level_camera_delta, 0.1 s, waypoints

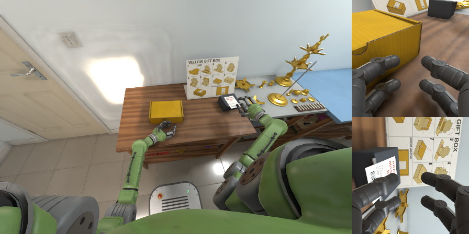R 425 571 518, -23 30 93, -7 -95 30, 28, tips 18 -22 147, 18 22 147, -18 22 147, -18 -22 147. L -29 699 410, 67 27 68, 71 0 -70, 27, tips 18 21 147, 18 -22 146, -18 -21 147, -18 21 147. Base. Head -8 55. Camera 1515, 0 82 57, 100 0 0

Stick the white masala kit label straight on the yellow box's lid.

R525521478505501501499i500500499m500500500r500500499 L499500500500499500501i500500500m500499500r500499500 B500500500 E499500
